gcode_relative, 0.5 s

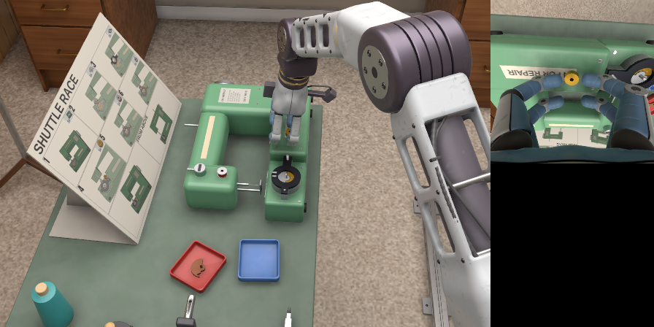R 621 -606 97, 15 0 -99, -8 100 -1, 25, tips 18 -21 130, 18 21 131, -18 21 131, -18 -21 131. Base. Camera 550 275 999, 11 -65 -75, -99 -12 -4

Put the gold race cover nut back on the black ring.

G91 G1 X0.0 Y-0.6 Z-4.6 A0.0 B0.0 C0.0 S0.0
M100 (thumb) 0.0 5.5 -2.1
M100 (index) 0.0 -8.6 -4.0
M100 (middle) 0.0 -8.6 -4.0
M100 (ring) 0.0 8.6 -4.0
